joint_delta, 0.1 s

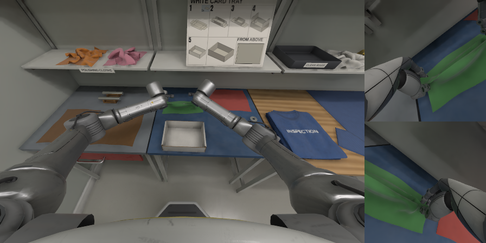R joints 49 22 -45 75 19 -71 52, 788 -117 45, 2 -1 -100, 100 -3 2, 1, tips 18 45 132, 27 61 135, 7 64 136, -11 57 132. L joints 55 32 -63 81 30 -64 63, 777 120 44, 2 0 -100, -100 4 -2, 0, tips 18 -48 131, 25 -61 135, 6 -58 134, -12 -56 132. Torso joints 716. Base. Head 0 50. Camera 134 0 630, 64 0 -77, 0 -100 0

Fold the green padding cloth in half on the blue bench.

R495505503522491491506499t502524489i496484492m499489495r500499500 L499506504517491493506500t502477489i496518493m500507497r500499500 B500500500 E500500
